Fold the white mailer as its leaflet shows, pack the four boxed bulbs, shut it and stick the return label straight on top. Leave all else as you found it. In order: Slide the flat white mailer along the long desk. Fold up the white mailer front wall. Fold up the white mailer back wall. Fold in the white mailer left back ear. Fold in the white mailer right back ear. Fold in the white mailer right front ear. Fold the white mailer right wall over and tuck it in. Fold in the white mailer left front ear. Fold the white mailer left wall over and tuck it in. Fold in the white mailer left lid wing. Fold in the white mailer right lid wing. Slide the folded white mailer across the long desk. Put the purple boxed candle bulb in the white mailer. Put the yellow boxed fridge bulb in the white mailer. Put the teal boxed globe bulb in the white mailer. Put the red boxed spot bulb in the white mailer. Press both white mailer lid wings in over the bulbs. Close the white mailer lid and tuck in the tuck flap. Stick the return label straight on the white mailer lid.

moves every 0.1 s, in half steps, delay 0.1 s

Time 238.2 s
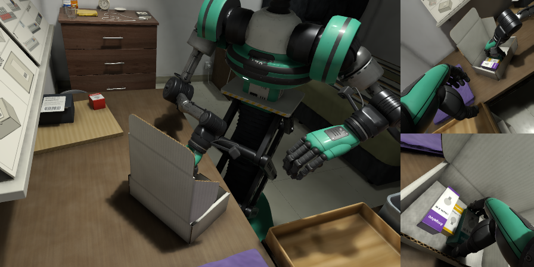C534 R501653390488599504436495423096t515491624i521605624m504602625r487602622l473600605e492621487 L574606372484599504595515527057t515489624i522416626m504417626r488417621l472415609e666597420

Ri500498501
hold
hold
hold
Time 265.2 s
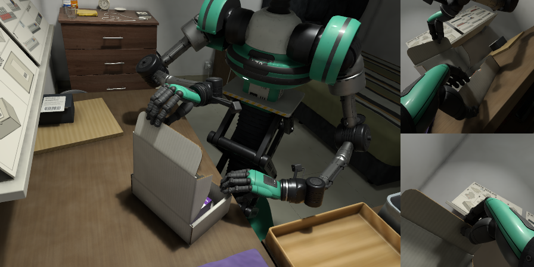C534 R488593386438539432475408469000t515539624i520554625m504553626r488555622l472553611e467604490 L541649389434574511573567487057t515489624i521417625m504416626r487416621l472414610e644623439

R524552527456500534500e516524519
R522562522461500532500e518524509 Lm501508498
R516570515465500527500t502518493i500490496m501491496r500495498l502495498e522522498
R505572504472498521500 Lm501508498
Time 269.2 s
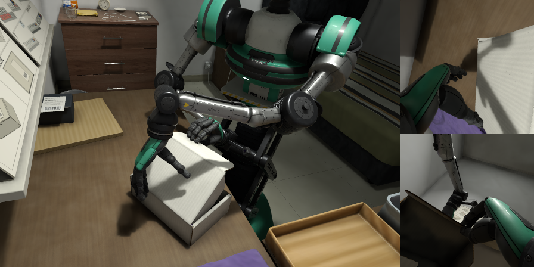C534 R511622412433504425498400496000t516539624i521552625m505553626r487552622l473549608e482620502 L493630372552583481586449508096t515512623i521395624m504394625r487394622l472399604e569585400

hold
hold
L499500502
hold
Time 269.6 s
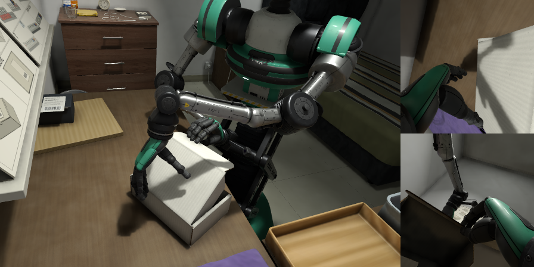C534 R511622411433505426498400496000t516539624i521552625m505552626r487552622l473549608e482620503 L493630372551584481586449508096t515512623i521395624m504394625r487394622l472399604e569585400

L499502502
hold
hold
hold
R502504501507498492500t500511496i500496498m500495498 L500516500
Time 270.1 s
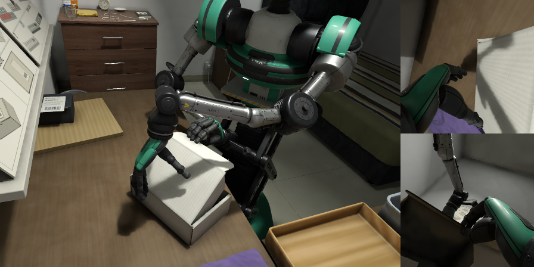C534 R511622411433505426498400496000t516539624i521552625m505552626r487552622l473549608e482620503 L493630372551584481586449508096t515512623i521395624m504394625r487394622l472399604e569585400

R503506503513498488500t501500500i500499500m500499500 L502532501
R505506504516498487500t500499500i500501500m500501500r500501500l500501500 L505538504
R506506502516498487500t500499500i500502500m500502500r500502500l500502500 L508534507500498500500
R507506503515498489500i500503500m500502500r500503500l500503500 L511524511
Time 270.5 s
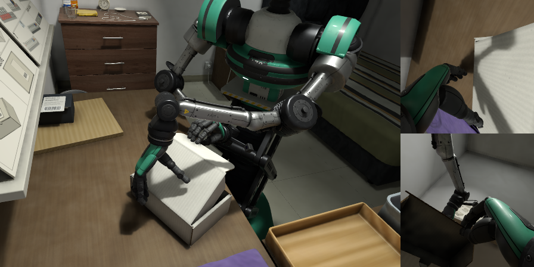C534 R512624412435518426489402486004t516535625i521554625m505555626r487553621l473550608e482620505 L494637373551584481586449509096t515512623i521395624m504394625r487394622l472399604e571589401

R507506505515496489500t500499500i500502500m500502500r500504500l500504500 L511510511
R507504505515496489500t500493499i500509500m500510500r500509500l499510500 L508504507
R505504504513498488500t499486499i500516500m500518500r500514500l499519501 Lt501500500
R505504504513498488500t499483499i500519500m500517498r500517500l499523501
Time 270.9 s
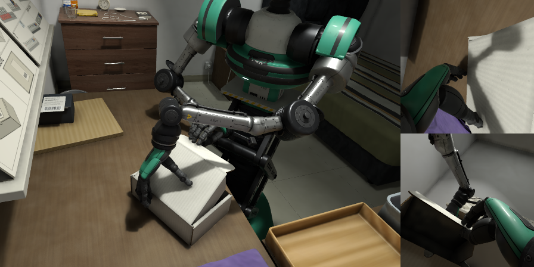C534 R513625413439530427482405476014t516532624i521560625m505561626r487560621l473557608e481620508 L496639375551584481586449509096t513512623i521395624m504394625r487394622l472399604e572591400

R505504504515498489500t499482500i500519500m500516499r500518500l499519501 Lt502500500
R505504504515498489500t500489500m499511499r500514500l500515500 Lt503499500
R507504505515498489500i500506500 L502500501
R507504505513496488500m500502500r500504500e495498502 Lt504499501
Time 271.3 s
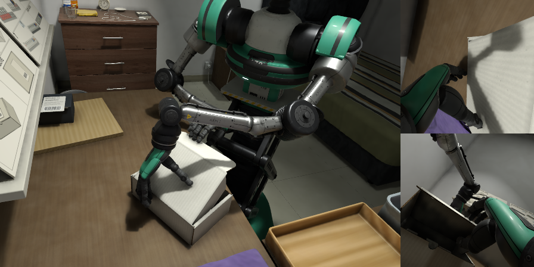C534 R514627414443543430475410465053t515513624i521581625m504581625r487580622l472582610e481620510 L496639375552583481586449509096t513513622i521395624m504394625r487394622l472399604e572591400

R505504504513496488500
R503504503515498489500 Lt504499501
R505504504515498489500
R507506505513498488500
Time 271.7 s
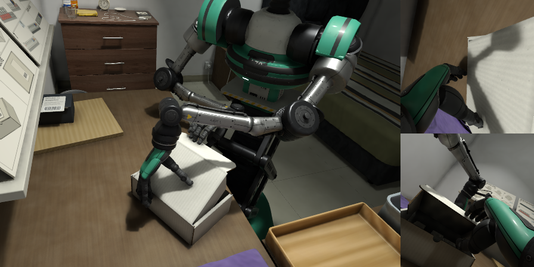C534 R516628415449555434468417455055t515512624i521582625m504582625r487582622l472584610e480620511 L496639375552584481586449509096t515512623i521395624m504394625r487394622l472399604e573591400

R506508502513498488500
R501516492512498492500m499499500 Lt502499500
R498526484509500495500 L500500500499500502500t501499500
R491532479 L500502500497500503500t499500500
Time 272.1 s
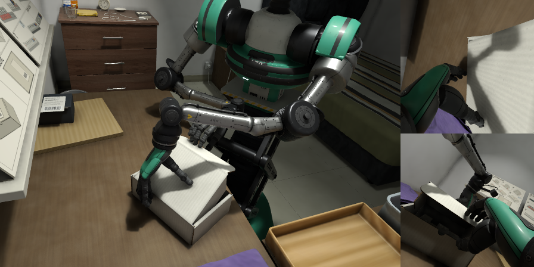C534 R516631415454564439463424447055t515512624i521582625m504582625r487582622l472584610e481620511 L496639375551584481586449509096t517511623i521395624m504394625r487394622l472399604e573591400

R485532479m500499501 L502502501497500503500t498501500
R481526477501498498500 L502502501497500501500
R479522477m501500501e489492489 L502502501497500503500
R488524487m501502501 L503504503493500508500
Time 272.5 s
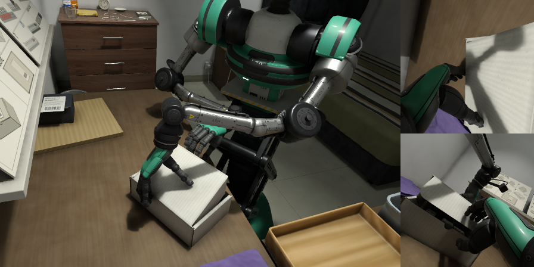C534 R514637410455566439462425447054t515512624i521582625m503580625r487582622l472584610e480620510 L496639375550584479587451510096t516512623i520393623m504394625r487394622l472398604e575593400

R500530500 L506506507487500512500
R506532507 L507508509484502513500
R504530506 L507508509484502513500i501502501
R501518503m500502500 Li502503501
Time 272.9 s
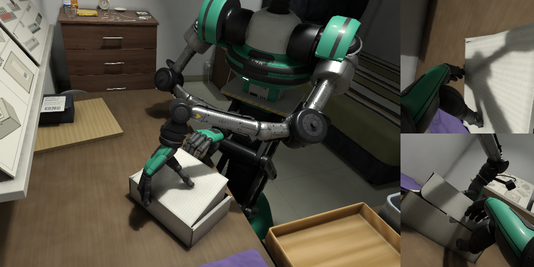C534 R514643410455566439462425447054t515512624i521582625m504581625r487582622l472584610e482620510 L496640376542586470591461515096t515512623i520392623m504394625r487394622l472398604e582597399

Rm500503500 Li503504501
Li503505502
L500502504500502500500i503505502
Rm500503501
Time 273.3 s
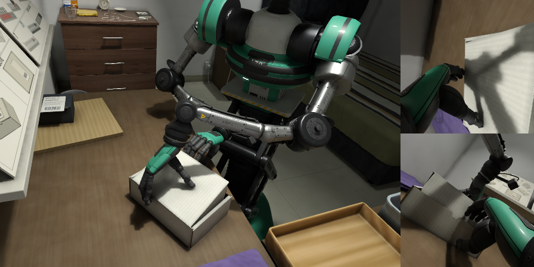C534 R514645411455566439462425447054t515512624i521582625m504581625r487582622l472584610e482620510 L497641376540586468592463516096t515512623i520392623m504394625r487394622l472398604e582598399

Ri499501501 L501502503i503506502
R500500500 Li503507502
R512500509m500503501 L501504496494500504500i503508502
R522500520 L501508492487500512500i503509503
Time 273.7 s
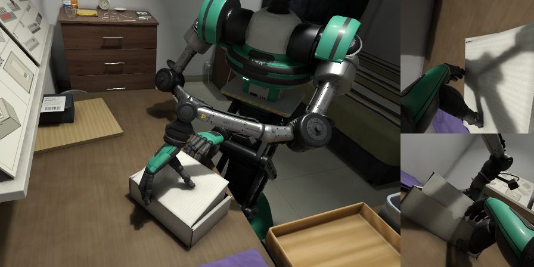C534 R514645411455566439462425447055t515512624i521582626m504582626r487582622l472584610e482621511 L496641376539586467592465516096t515513623i521394624m504394625r487394622l472398604e583598398

R525500529 L503510493481500514500t500499500i502508502
R521502539i501499499m500499499 L504512495481500516500i500503501
R511504543m500498499e494496519 L505514498480502518500t502496501i498495499
R504506543 L504516500480502518500t502495502i498492498
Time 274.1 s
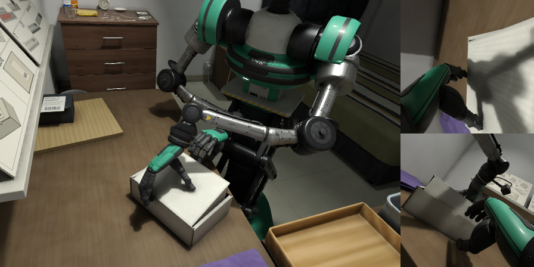C534 R519646419455566440462425446055t515512624i521581625m504583625r487582622l472584610e483621514 L497642374528584454596479520096t513515622i523401626m504394625r487394622l472398604e589602398

R500504526 L504516500480500518500
R501502509 L502514501480500518500t503495502
Lt503494502i500497499
L501504498496500505500
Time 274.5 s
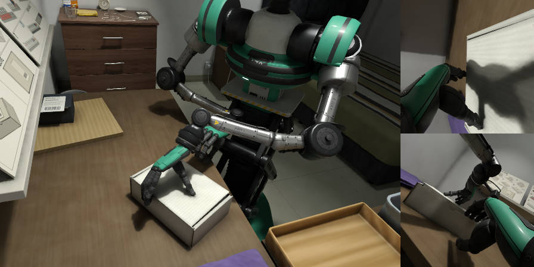C534 R519646423455566439462425446055t515512624i521581625m504582625r487582622l472584610e482621516 L497644374520580444597491522096t514514622i521398625m504394625r487394622l472398603e594605399

hold
Lt503495502l500498499
hold
Rt500503500i500497500m500497500r500497500l500498500 L500496500500502500500t502490502i500503501m500503500r500503500l500503502
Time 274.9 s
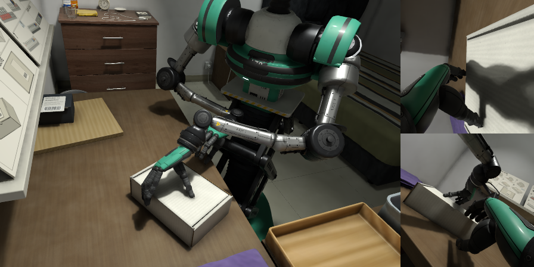C534 R519646423455566440462425446055t515512624i521581625m504582625r487582622l472584610e482621516 L497645374519580444597492522096t515512623i521395624m504394625r487394622l472397603e595605399

Rt500509500i500492500m500492500r500492500l500493500 L506474502506502496500t501488502i500508501m500508500r500509500l500509504e501486487
R493498501t500512500i500488500m500488500r500488500l500489500 L514448503515506495500t500489501i500512501m500512500r500512500l500509504
R454488512499508502500t500511500i500489500m500488500r500489500l500489500 L532442491529520499500t499490500m500512500r500512500l500507503
R415478524499518502500t500502500i500499500m500499500r500495500l500495500 L549450479540534503500t499491499i500505498m500512500r500512500l500507503
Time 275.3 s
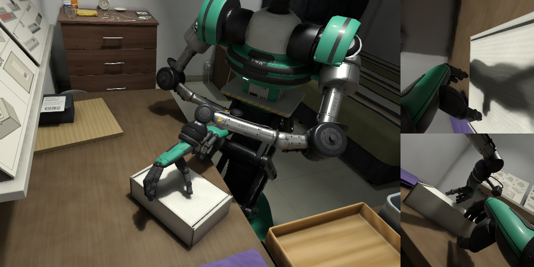C534 R517646423455566440461425447036t515521624i521572625m504573625r487573622l472575610e480619518 L499638375519584449598488517080t516500625i521406627m504403625r487404622l472405607e598602395

R396476528499522502500t501509498i500496499m500498499r500497500l500497500e455462532 L557456471544540509500t500491499i500506499m500512500r500512500l500511502
R395474527499524502500t500501500i500498500m500498500e454458529 L556458468546542510500t500489500i500510500m500512500r500512500l500515501
R395474527499524502500t500502500i500498500m500498500e458458530 L555460466546542510500t500490500i500512500m500512500r500511500
R395476527499524502500t500508498i500495499m500496499e462458530 L553460465546540510500t500496500i500511500m500505500r500505500l500504500
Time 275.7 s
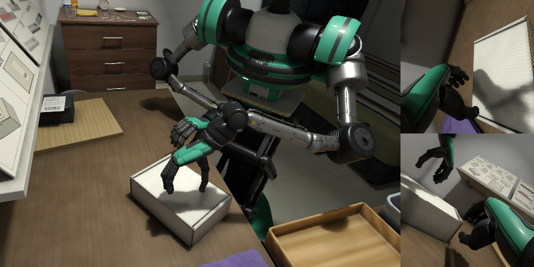C534 R495640429445565448454424454026t515527624i521568625m504569625r487568622l472571610e471610525 L510629370503597475599493485055t515487624i521415626m504418625r487419622l472420609e613596390

R395478527499524504500t499500500i499500500m500499500e467460528 L553460465546540510500t500498500i500505500m500505500r500503500l500501500
R396480528498526506500t500507499i500496500m500498500e471462523 L548462467543540511500t500502500i500501500m500501500
R400486529498528506500t500495502i500502501m500501501e478468517 L530476480529526507500t500495500i500502500m500502500
R401490527498530506500e483472510 Lt500499500r500501500
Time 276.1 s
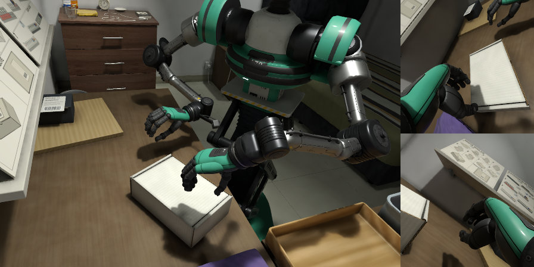C534 R472636436435563458448422464020t515531623i521565625m504567625r487568622l472570610e464602531 L520621364493599507590510458046t515485624i521423626m504424625r487424622l472422609e613593388

R402494525499532508500t500495501 L502498501t500495500i500503500m500502500
R403496526499532508500 Lt500499500i500501500m500501500
R407500527498534510500
R408502526498536510500 Lt500501500m500499500
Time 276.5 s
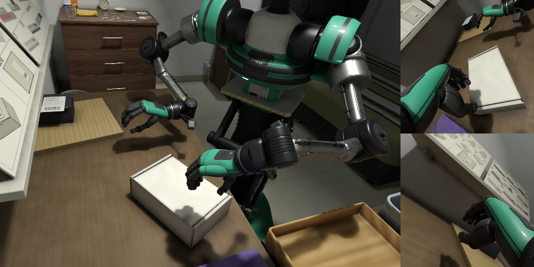C534 R450634443424559473446419478026t515526624i521567625m504568625r487568622l472570610e462598532 L520620364492599509590511457040t515481624i521425626m504426625r487424622l472423609e613593387

R409504524498536510500
R410506526500536511500e497504481
R410508526499536513500
R410508525499538513500
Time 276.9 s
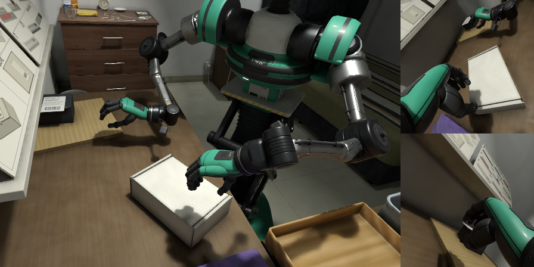C534 R427635450414551497449414495026t515526624i521567625m504568625r487568622l472570610e462599529 L520620364493599510590511457042t515482624i521425626m504425625r487424622l472423609e613593387

R410510525500538511500
R409510524498536510500
R408510526497536512500
R415508524500534511500e504514452
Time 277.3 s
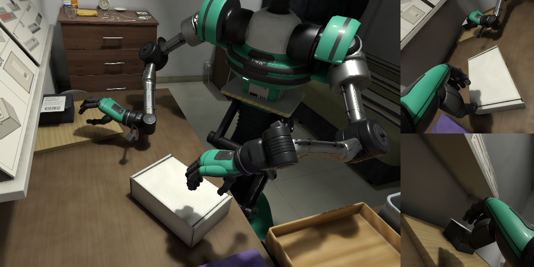C534 R409637456413545518456411508026t515526624i521567625m504568625r487568622l472570610e463603522 L520620364493599509590511457042t515482624i521425626m504425625r487424622l472423609e613593387

R447504513500522506500
R483500504499508502500
hold
R503500499
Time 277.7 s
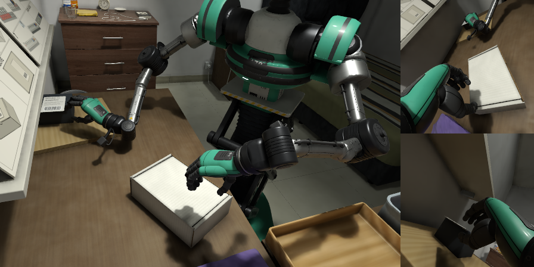C534 R400638459414541530461409514026t515526624i521567625m504568625r487568622l472570610e463604517 L520621364493599510590511457042t515482625i521425626m504425625r487424622l472423609e613593388

hold
hold
hold
L501500498
hold
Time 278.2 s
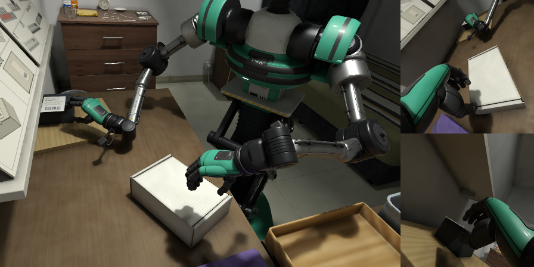C534 R400638459414541530461409514026t515526624i521567625m504568625r487568622l472570610e463604517 L520621364493599510590511457042t515482624i521425626m504425625r487424622l472423609e613593387

hold
L500498500
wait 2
R481500505
R464498509
